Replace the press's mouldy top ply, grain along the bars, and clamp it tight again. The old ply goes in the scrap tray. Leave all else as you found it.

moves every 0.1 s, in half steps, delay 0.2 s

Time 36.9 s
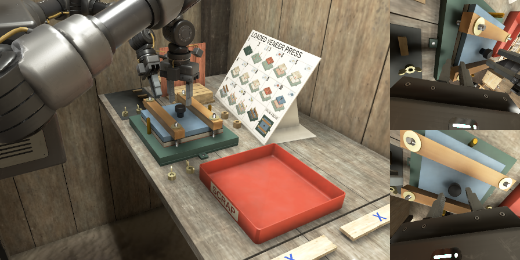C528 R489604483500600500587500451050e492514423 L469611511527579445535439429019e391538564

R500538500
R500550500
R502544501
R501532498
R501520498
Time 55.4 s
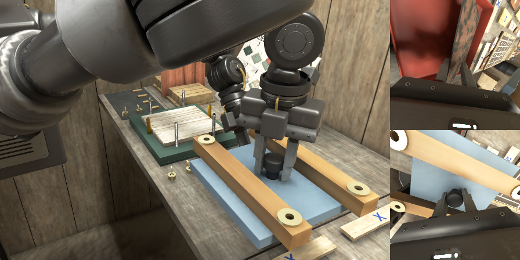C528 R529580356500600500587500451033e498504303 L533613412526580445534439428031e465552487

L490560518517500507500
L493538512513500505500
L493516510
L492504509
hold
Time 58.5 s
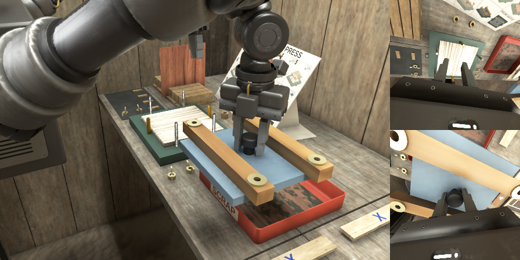C528 R523585382500600500587500451033e507498325 L502575511508598483543481412031e433502529

R483506575 L460492644514500508500e494496499
R483506575 L461496642515500506500e505504498
R484506574 L463500638515500506500e515512496
R486506568 L465512622513500505500e517522501
R486504559 L470524600509500504500
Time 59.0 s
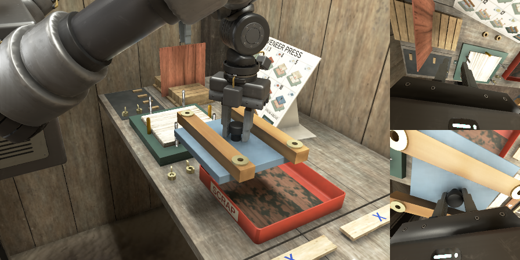C528 R520588400500600500587500451033e511496342 L492572546503600493543493410031e429499530

R491500542 L480530563506500502500
R493496525 L489526530504500502500
R496494509 L497514507
R497494501
hold
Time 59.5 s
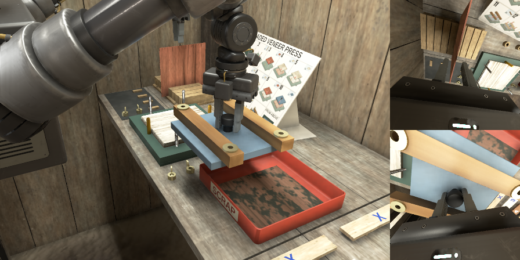C528 R518590413500600500587500451033e513497355 L486577567500600499544499410031e431505532

hold
L497500501
hold
hold
hold
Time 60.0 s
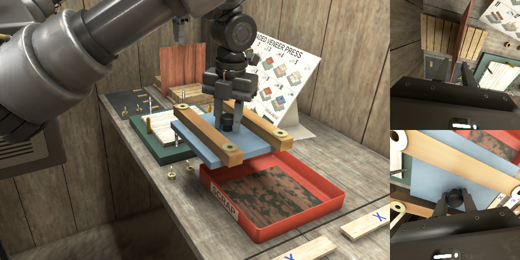C528 R517590413500600500587500451033e513497355 L487577567500600500543500410031e431505532

L497498501
R497492501
hold
L498500499
hold
L498510499
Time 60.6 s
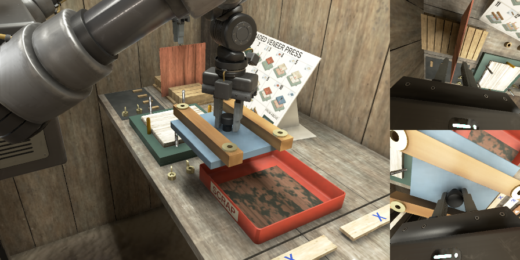C528 R517590413500600500587500451033e513497355 L486577567500600500543500410031e431505532

L496526498497500501500
L494542498
L494548498497500501500
L496542498497498501500
R498494499 L497530497
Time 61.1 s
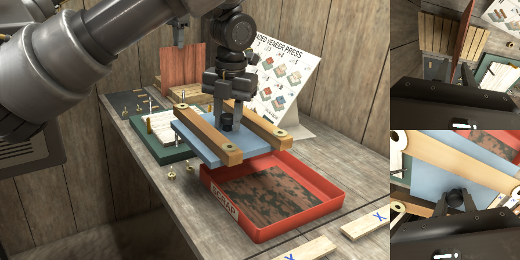C528 R517590413500600500587500451033e513497355 L486583567500600499543499410031e431507534

L499516497
hold
hold
hold
L497498501500500500469
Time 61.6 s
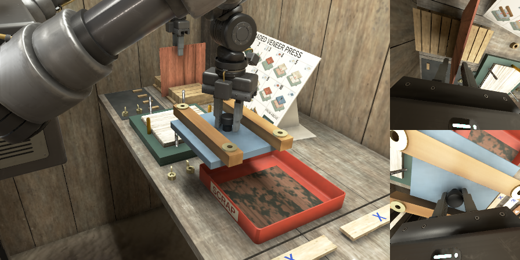C528 R517590413500600500587500451033e513497355 L486588566499600498544499410031e431511537

hold
L498498499
hold
hold
hold
hold
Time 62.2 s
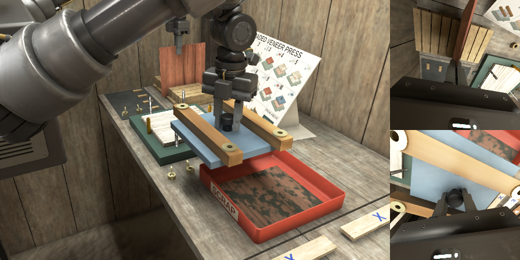C528 R517590413500600500587500451033e513497355 L486588566499600498544499410002e431511537

hold
L494488498
L487474495
L478450491
L468430484498500499500
L461414475496502498500
L457412462494504498500e441436501
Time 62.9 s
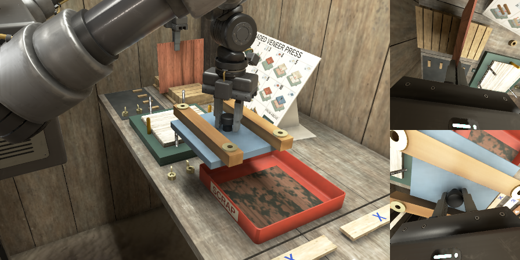C528 R518590414500600500587500451033e513497355 L483582565499600498544499410002e428508537

L455420433486508492500e413438515
L451432405478512484500e389448531
L452444384469516480500e380468542
L459454378467516480500e392492543
L472476377465512481500
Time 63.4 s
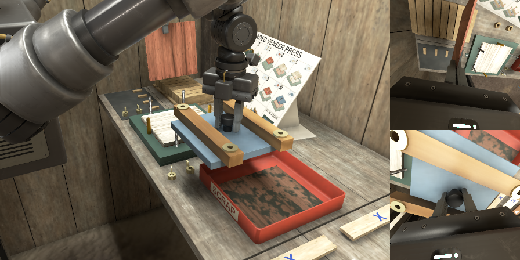C528 R518590413500600500587500451033e513497355 L474564550506599488538487409002e411494540

L488496375463510480500
L502520377463506480500
L513536377463504480500
L521550385463500484500
L525556391466496488500
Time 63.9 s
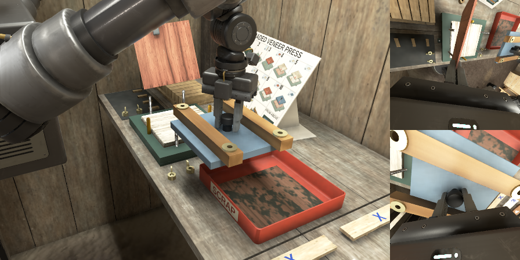C528 R517590413500600500587500451033e513497355 L470562521520590461526457414002e391499552

L530560404470492494500
L532560414475490498500e533560514
L532560425478488501500e538552508
L528558434482486501500e538546503
L524546449487488501500
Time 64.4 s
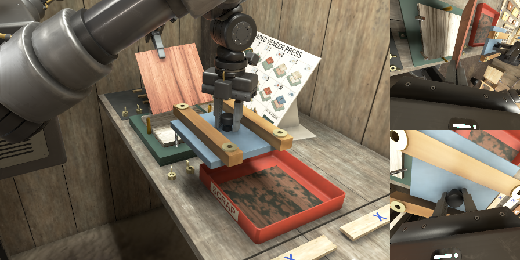C528 R517590413500600500587500451033e513497355 L476575498527577442526436427002e394517559

L517532466489492500500
L508516482
L501506494497500501500
hold
L498498499500500500500
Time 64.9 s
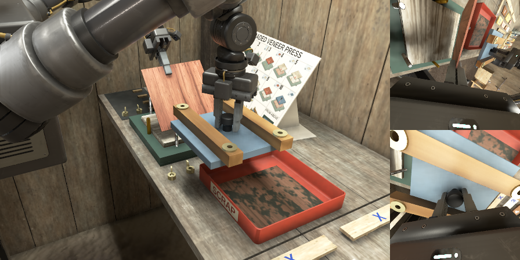C528 R517590413500600500587500451033e513497355 L480584489531572438531431435002e401525559

L498500499
hold
L502508496
L505520487498500499500
L506530481496502500500
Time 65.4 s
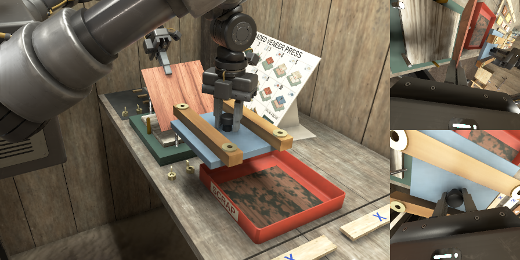C528 R517590413500600500587500451033e513497355 L480584489530572438531431435002e401525559

L505532483
L502526490498500499500
L500518496
L499512497500500500512
L500506496500500500500
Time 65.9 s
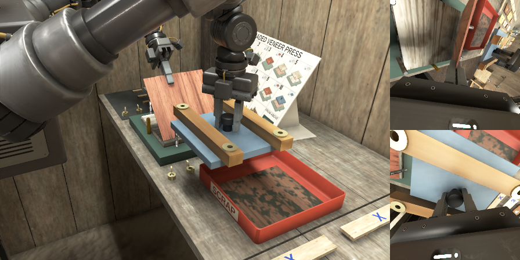C528 R518590413500600500587500451033e513497355 L482590485530571436531429436002e405530559

L502502494500500500514
hold
L494508508500500500506
L483522530
L476542546e464520517
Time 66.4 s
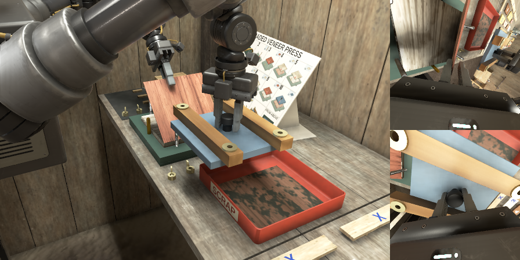C528 R517590413500600500587500451033e513497355 L483592485530571436531429436021e406531559

L473556554501500498500e462524517
L475564548
L478564541
L482562532500498500500
L485558524
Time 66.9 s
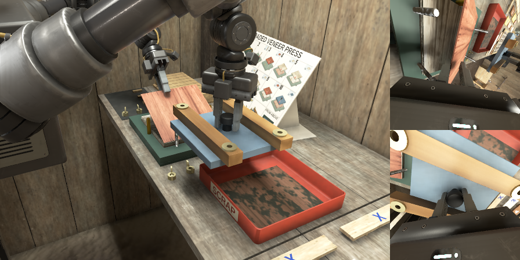C528 R517590414500600500587500451033e513497355 L477603495530571436530429436022e399536562

L490548518
L493540512
L496528509
L496522505
L496514505
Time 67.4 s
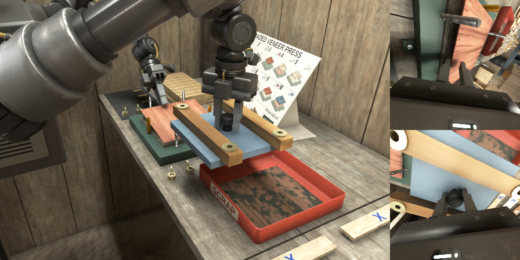C528 R517590413500600500587500451033e513497355 L475616500531571436531429436022e396543563

L496510505
L495508507
L494506508e497494503
L493500512
L491488516
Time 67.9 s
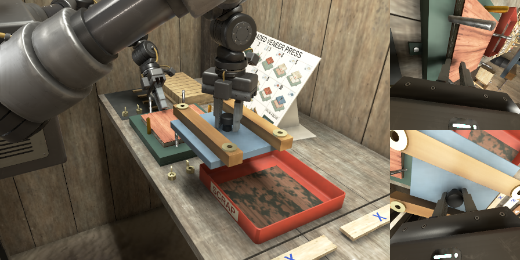C528 R517590413500600500587500451033e513497355 L474619501531571436531429436022e396545563

L492486514
L494490508
hold
hold
hold
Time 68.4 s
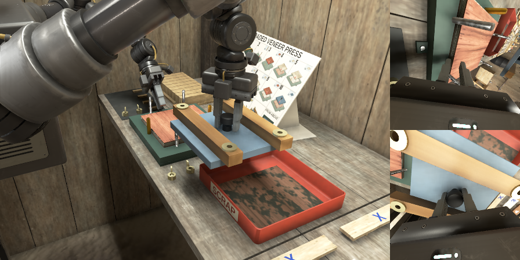C528 R517590413500600500587500451033e513497355 L473618504531571437531429436022e394543564

hold
R495494507 L493490512507500503500
R491496516 L485482524517502507503
R486496533 L473472538530508511500
R479496550e495494552 L459470546540518513508
R473498564e491494566 L448474545550532510500
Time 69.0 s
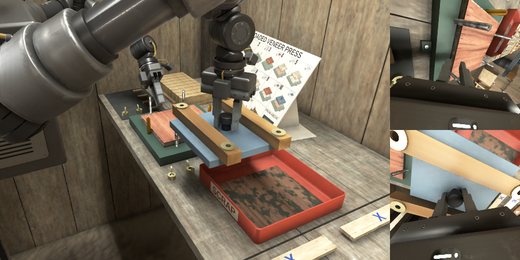C528 R517590415500600500587500451033e513497357 L471616507528576441533435432025e393541564

R469500572e490498574 L440482540556544511505
R469500574e488502573 L436488533559552510500
R470498574e486502574 L437488530558558507504
R468498575e483504575 L440496524552566505500
R468500575e481506575 L442502519544570504500
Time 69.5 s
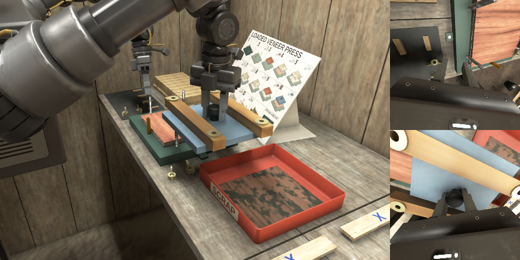C528 R510591431500600500587500451033e512497372 L459611517508596473510472405039e398524560

R467500577e479508574 L445512511532576503500
R470500574e476506572 L453520504522578500500
R470500574e472508571 L458528497511580500500
R470498574e469508572 L460532492504580500500
R468498575e466512570 L461534490500578500500e490538518
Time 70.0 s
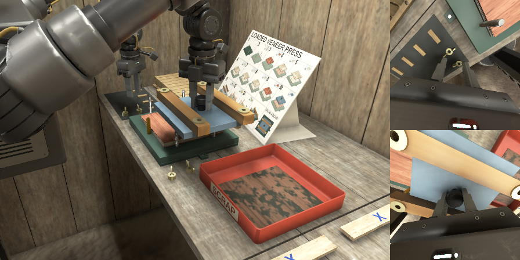C528 R503593449500600500587500451033e507499390 L446613520500600500452500412039e404515555

R468498575e464512569 L465532490500574500500e490542518
R467504573e462514569 L473524493500558500500
R468504571e458514567 L483514495500538500500
R469504567e458516563 L491506496500518500500
R471504564e457516560
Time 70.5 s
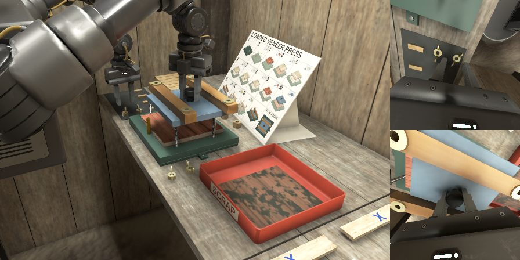C528 R496594468500600500587500451033e499502407 L439620519500600500412500452039e402522558

R473504554e463516552
R478504543e469514541 L498498499500500500500
R483502530
R490498518
R495494507
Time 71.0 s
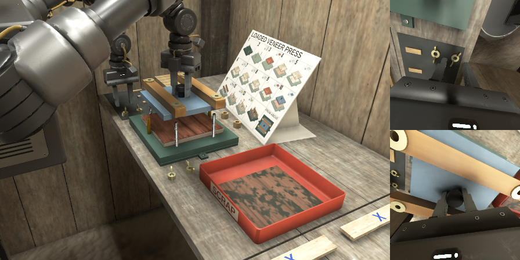C528 R490597481500600500587500451033e490507420 L438621518500600500410500457039e402523558

hold
L501500498
hold
hold
hold
hold
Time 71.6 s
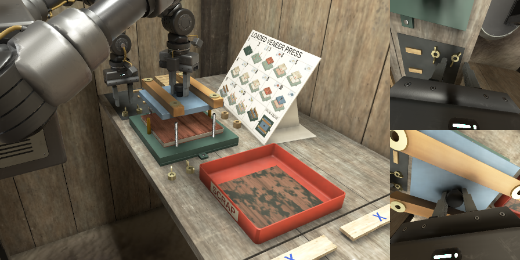C528 R489597483500600500587500451033e489508422 L438621518500600500410500457039e402523558

L499498497
hold
L501498498
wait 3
R500496500
R500502500
R501510498
R501516498
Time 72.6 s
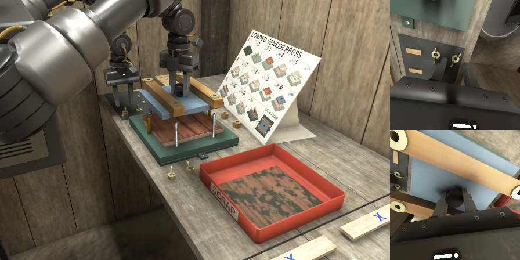C528 R489597483500600500587500451033e489508422 L438621518500600500410500457039e402523558

R499524497
R499528497e511532509
R498530499e517542507
R498532499e515540506
R499532497e508528508
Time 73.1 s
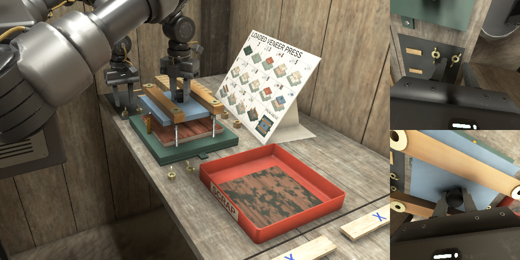C528 R489603483500600500587500451033e490512423 L438621518500600500410500457039e402523558

R499532497e504520506
R499526497500500500500
R498522499
R498514499
R498508499
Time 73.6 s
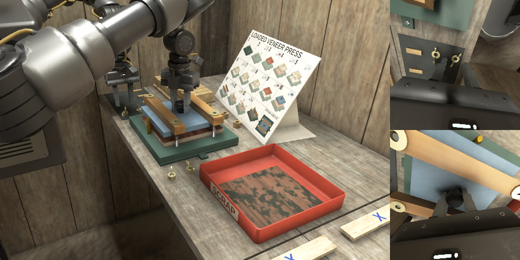C528 R489612483500600500587500451033e493520424 L438621518500600500410500457039e402523558

hold
hold
hold
R501500498500500500518
hold
hold
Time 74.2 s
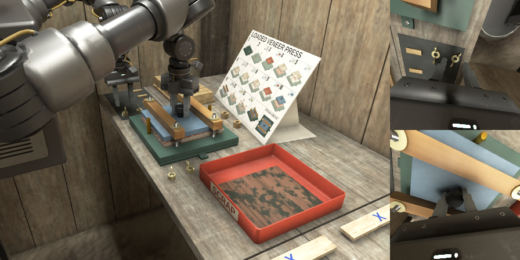C528 R489615483500600500587500451033e493522425 L438621518500600500410500457039e402523558

hold
R500496500
R498468499
R499434497
R497410486500494500500
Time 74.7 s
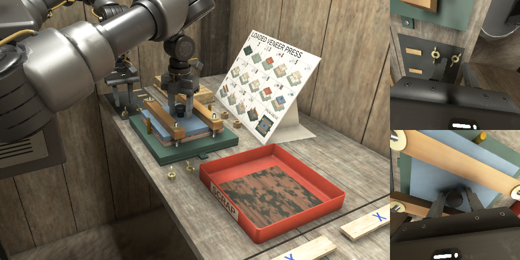C528 R489615483500600500587500451051e493522425 L438621518500600500410500457039e402523558

R495410470500488500496
R493438434500474500500e525438441
R493474404500462500500e544450421
R491496383499454502500
R490500381499454502496
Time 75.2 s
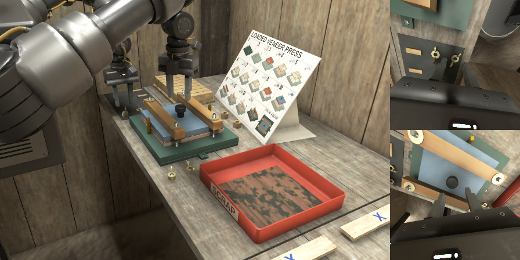C528 R488598477501600500591500459047e495509418 L438621518500600500410500457039e402523558

R490502381499452502500
R490502381498452499500
R490506381498452499500e532482416
R488516384498452499497e529490421
R489544398499452502500e531514442
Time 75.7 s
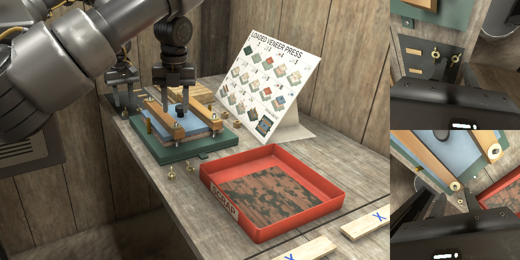C528 R486597449500600501600500496043e507503396 L438621518500600500410500457039e402523558

R492572416499452502500
R495594441497458501500
R497598462498466499500
R498578480498476499500
R499554487500484500500
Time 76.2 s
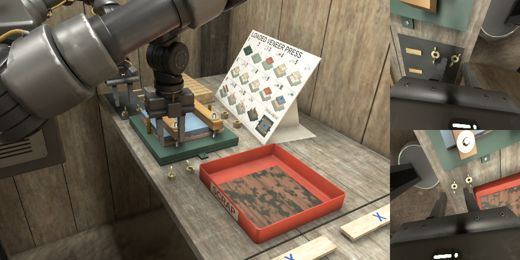C528 R484609427500600501594500534040e515508384 L438620518500600500410500457039e402523558

R501526494500492500500
hold
hold
hold
hold
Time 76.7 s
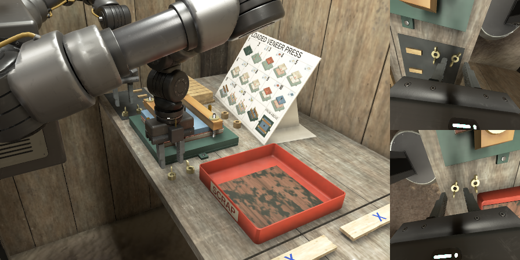C528 R484621424500600500589500546040e518518386 L438620518500600500410500457039e402523558

hold
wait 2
R500518500 L498518499
R501536498 L497534501
R501546498 L497546501
R503542499e505532509 L501544503500498500500
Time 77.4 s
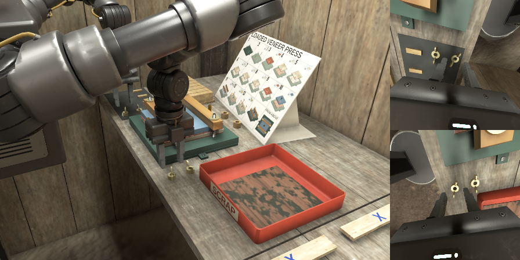C528 R484622424500600500589500546040e518519386 L438621518500600500410500457039e403523558

R501532498500502500500 L499534502
R499522497 L497522501
R498510499 L498508499
hold
hold
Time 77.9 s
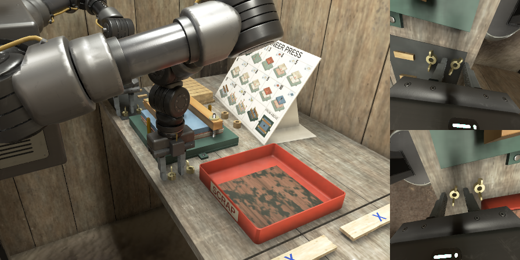C528 R484631423500600500589500545040e519527388 L438630518500600500410500456039e405531559

R500500500500500500460 L500500500500500500461
hold
hold
hold
hold
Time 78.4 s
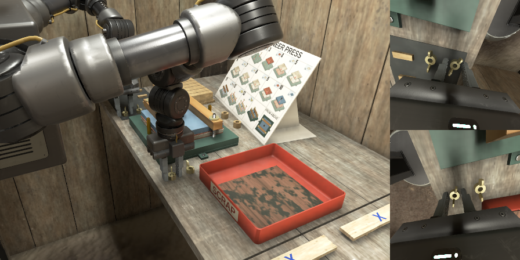C528 R484632423500600500589500545022e519527388 L438631518500600500410500456026e405531559

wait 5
L502500501
hold
hold
hold
R500478500 L500486500
R500454500500494500500 L500470500
R499432502500470500500 L501450498
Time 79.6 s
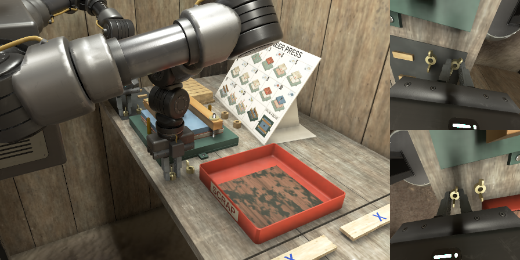C528 R484632423500600500589500545020e519527388 L438631518500600500410500456019e405531559

R499424502500440500500 L499436497500502500500
R500428504500408500500e484434482 L502428496500506500500e487444490
R501438507500388500500e486442483 L507428494500512500500
R501446509500378500500e483450488 L512428492502514501500
R502450512500376500500e485458489 L515432489500514500500
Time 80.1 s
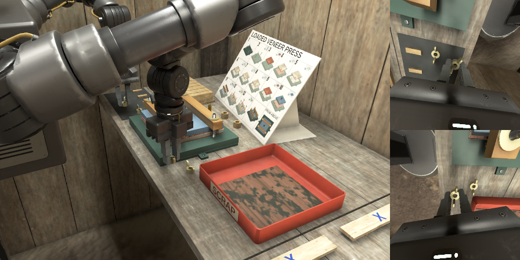C528 R484617424500600500569500573020e517515384 L438619518501600500409500458019e401523558

R503452519500374500500e483462495 L525440482500514500500
R502458525500374500500e484468502 L533454475499514502500
R504468532500374500500e481476514 L541470470499514502500
R505476539500374500500e482480521 L549484467500512500500
R505488550500376500500e481490533 L552496465500510500500
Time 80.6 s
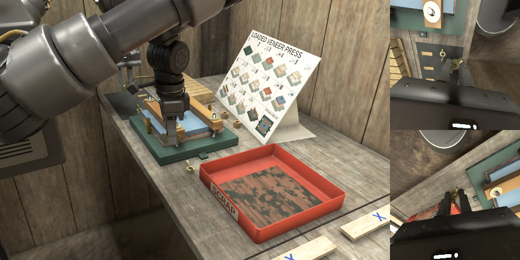C528 R484605427500600500473500596020e513505383 L443604515500600500405500468019e402511554

R505494561500376500500e479494543 L550502465500510500500
R504500567500374500500e479498550 L550504465500508500500
R506502568500376500500e475500553 L549504467501508498500
R506504563503386499500e475500548 L546504469501508498500
R505504554502400501500e476498542 L539504471
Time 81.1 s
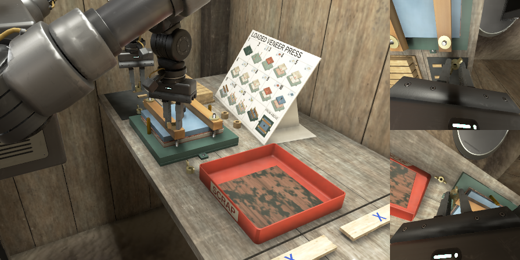C528 R486602440500600500403500526020e508502391 L454603506499600500403500477019e416508547

R502502540502428501500 L528502479498504499500
R502502525500454500500 L517500486498504499500
R502500512501476498500
R500500504
L500498500
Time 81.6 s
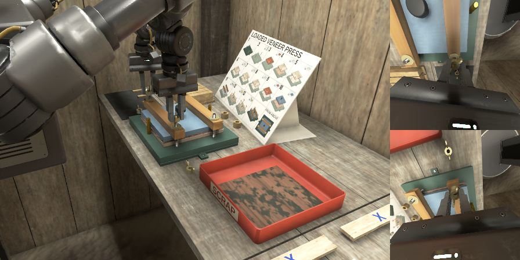C528 R487603452500600500411500455020e503501400 L463603501500600500402500482019e424509541

hold
hold
R501506498 L500506500
R499514497 L500512500
R499518497 L500516500
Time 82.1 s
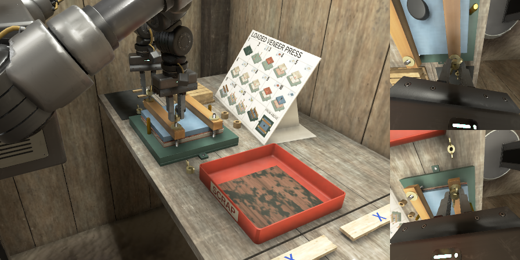C528 R487603452500600500413501451020e503501401 L463603500500600500402500482019e424509541

R501514498 L500514500
R501510498 L500510500
R501506498500508500500 L498506499502508501500
R501504498500550500500 L498504499502548501500
R501504498500596500500 L498504499502596501500
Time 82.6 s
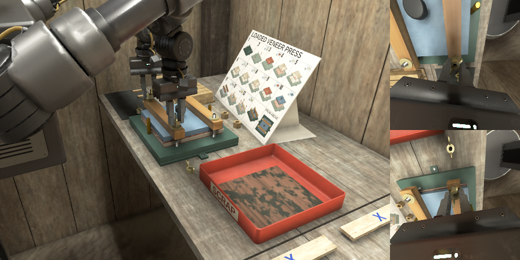C528 R487606452500600500413500451020e504504401 L463606500500600500402500482019e425511541

R501504498500626500500 L498504499500626500500e500492496
R501504498500634500500 L498504499500636500500
R501504498500638500500e512520498 L498504499502636501500
R501504498500636500500 L498504499502636501500
R501504498500638500500 L498504499502638501500e502492494
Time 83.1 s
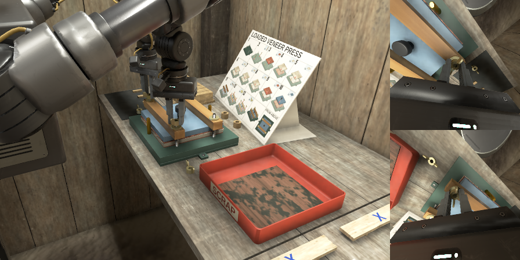C528 R487606452500600500405500532020e507508401 L463606500500600500421500561019e425510540

R501504498500636500500 L498504499502638501500
R500504500500638500500 L498504499502638501500e501490492
R500504500500636500500 L498504499501636503500
R500504500502636501500e510522498 L498504499501636503500
R500504500502634501500 L498502499499634502500
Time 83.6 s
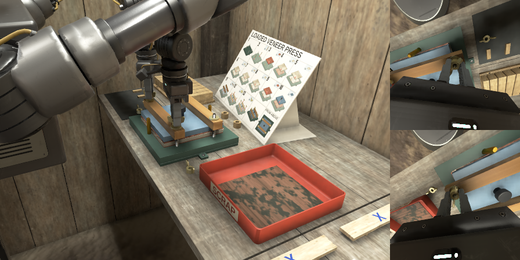C528 R487606452501600500487500599020e509512400 L463606500501600500520500598019e425508539

R500502500500636500500e500498500 L498502499500636500500e501490494
R500500500500638500500e500498500 L498500499500636500500
R500498500500636500500e501496498 L498496499502636501500
R500494500502626501500e497490497 L498494499502626501500
R500494500502586501500 L498494499502586501500
